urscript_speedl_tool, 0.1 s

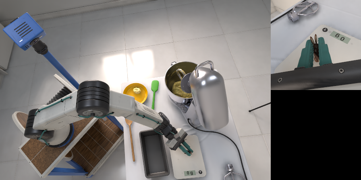R 143 1036 112, 65 42 -64, -65 -12 -75, 12. Camera 1120, -12 90 42, 99 14 0

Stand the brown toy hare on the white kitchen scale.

speedl(in_tool([-0.051, -0.006, 0.022, 0.00, 0.00, 0.00]), a=5)
rq_move(235)
